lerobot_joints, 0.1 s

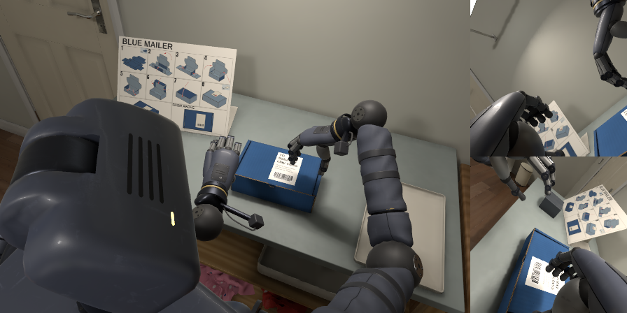R joints 62 21 -35 73 76 -93 -45, 612 -112 954, 0 0 -100, 16 99 0, 63, tips 15 8 125, 21 86 125, 4 86 125, -13 85 121, -27 88 109. L joints 38 18 -68 127 -48 -100 53, 509 65 994, 76 27 -59, -61 -1 -80, 52, tips 15 -13 124, 21 -80 125, 3 -81 125, -13 -81 121, -28 -83 110. Torso joints 645. Base. Camera -59 -184 1601, 67 28 -69, 40 -92 1
{"right_j1.pos": 62.4, "right_j2.pos": 21.1, "right_j3.pos": -35.2, "right_j4.pos": 72.9, "right_j5.pos": 76.0, "right_j6.pos": -93.1, "right_j7.pos": -45.0, "right_grip.pos": 66, "right_thumb_x.pos": 15.0, "right_thumb_y.pos": 7.6, "right_thumb_z.pos": 124.5, "right_index_x.pos": 21.0, "right_index_y.pos": 85.8, "right_index_z.pos": 125.3, "right_middle_x.pos": 3.9, "right_middle_y.pos": 86.2, "right_middle_z.pos": 125.3, "right_ring_x.pos": -12.8, "right_ring_y.pos": 85.5, "right_ring_z.pos": 121.3, "right_little_x.pos": -27.3, "right_little_y.pos": 88.3, "right_little_z.pos": 109.1, "left_j1.pos": 38.2, "left_j2.pos": 17.5, "left_j3.pos": -68.4, "left_j4.pos": 127.0, "left_j5.pos": -48.0, "left_j6.pos": -100.4, "left_j7.pos": 53.2, "left_grip.pos": 55, "left_thumb_x.pos": 15.1, "left_thumb_y.pos": -13.1, "left_thumb_z.pos": 124.4, "left_index_x.pos": 21.2, "left_index_y.pos": -80.3, "left_index_z.pos": 125.3, "left_middle_x.pos": 3.5, "left_middle_y.pos": -80.7, "left_middle_z.pos": 125.3, "left_ring_x.pos": -12.7, "left_ring_y.pos": -80.8, "left_ring_z.pos": 121.2, "left_little_x.pos": -27.9, "left_little_y.pos": -83.0, "left_little_z.pos": 109.6, "t1.pos": 644.5, "forward.pos": 0.0, "left.pos": 0.0, "turn_left.pos": 0.0}

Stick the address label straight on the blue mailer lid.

{"right_j1.pos": 63.6, "right_j2.pos": 24.7, "right_j3.pos": -33.1, "right_j4.pos": 72.2, "right_j5.pos": 78.4, "right_j6.pos": -96.3, "right_j7.pos": -47.5, "right_grip.pos": 66, "right_thumb_x.pos": 14.7, "right_thumb_y.pos": 7.2, "right_thumb_z.pos": 124.6, "right_index_x.pos": 21.1, "right_index_y.pos": 85.6, "right_index_z.pos": 125.3, "right_middle_x.pos": 3.9, "right_middle_y.pos": 86.5, "right_middle_z.pos": 124.9, "right_ring_x.pos": -12.8, "right_ring_y.pos": 85.7, "right_ring_z.pos": 121.3, "right_little_x.pos": -27.2, "right_little_y.pos": 88.3, "right_little_z.pos": 109.1, "left_j1.pos": 38.2, "left_j2.pos": 17.5, "left_j3.pos": -68.4, "left_j4.pos": 127.0, "left_j5.pos": -48.0, "left_j6.pos": -100.4, "left_j7.pos": 53.2, "left_grip.pos": 55, "left_thumb_x.pos": 15.1, "left_thumb_y.pos": -13.0, "left_thumb_z.pos": 124.4, "left_index_x.pos": 21.1, "left_index_y.pos": -80.4, "left_index_z.pos": 125.2, "left_middle_x.pos": 3.5, "left_middle_y.pos": -80.7, "left_middle_z.pos": 125.3, "left_ring_x.pos": -12.6, "left_ring_y.pos": -81.0, "left_ring_z.pos": 121.3, "left_little_x.pos": -27.9, "left_little_y.pos": -83.1, "left_little_z.pos": 109.6, "t1.pos": 644.6, "forward.pos": 0.0, "left.pos": 0.0, "turn_left.pos": 0.0}
